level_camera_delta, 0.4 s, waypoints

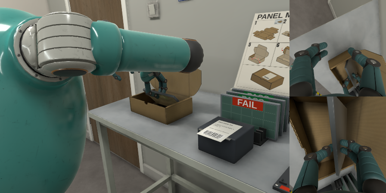R 34 306 973, 30 92 26, 71 -39 59, 10, tips 0 -14 145, 12 13 146, -12 13 146. L -118 241 1133, 25 94 23, 93 -30 21, 52, tips 0 35 145, 12 -34 147, -12 -34 147. Base. Camera 1192, -3 31 95, 100 9 0

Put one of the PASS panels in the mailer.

R496532497484500520531t500480500i500517501m500517501 L500500500500500500501t500500500i500501500m500501500 B500500500
